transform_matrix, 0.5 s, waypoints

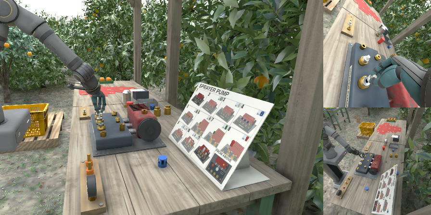R 475 79 125, 0 1 -100, 64 77 1, 5, tips 13 29 105, 20 46 106, 5 48 106. Base. Camera 403 -913 412, 35 90 -27, 94 -35 3
matrix: -0.767 0.641 0.002 0.475 0.641 0.767 0.007 0.079 0.002 0.007 -1.000 0.125; gripper: 0.005; thumb: 0.013 0.029 0.105; index: 0.020 0.046 0.106; middle: 0.005 0.048 0.106
base: 0.000 0.000 0.000

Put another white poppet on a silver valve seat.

matrix: -0.767 0.642 0.003 0.475 0.642 0.767 0.007 0.079 0.002 0.007 -1.000 0.104; gripper: 0.000; thumb: 0.014 0.034 0.103; index: 0.019 0.043 0.104; middle: 0.005 0.046 0.105
